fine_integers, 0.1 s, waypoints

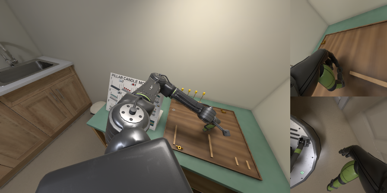R 123 -333 437, -71 23 -67, 61 -28 -74, 96, tips 15 -12 123, 21 106 124, 4 106 125, -13 107 122, -28 104 102. L 534 271 852, 4 -1 -100, -99 -12 -4, 11, tips 16 -25 106, 19 -57 108, 7 -45 63, -10 -43 57, -22 -41 52. Base. Head 73 42. Camera 46 80 1426, 22 71 -67, 96 -29 0
12299,-33272,43702,-19928,-13404,6625,9600,1495,-1207,12305,2110,10568,12423,396,10635,12531,-1254,10672,12161,-2814,10438,10221,53427,27056,85185,-23311,20715,-544,1101,1629,-2485,10645,1858,-5704,10808,660,-4468,6346,-986,-4285,5669,-2151,-4138,5178,0,0,0,12727,7303

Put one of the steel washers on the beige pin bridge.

12238,-33267,43728,-19935,-13410,6618,9600,1492,-1200,12307,2112,10562,12425,393,10631,12533,-1256,10666,12164,-2815,10434,10224,53437,27024,85158,-23427,20591,-520,839,1612,-2525,10543,1936,-5436,10611,659,-4408,6780,-993,-4224,5882,-2151,-4038,5378,-14,0,1,12654,7291
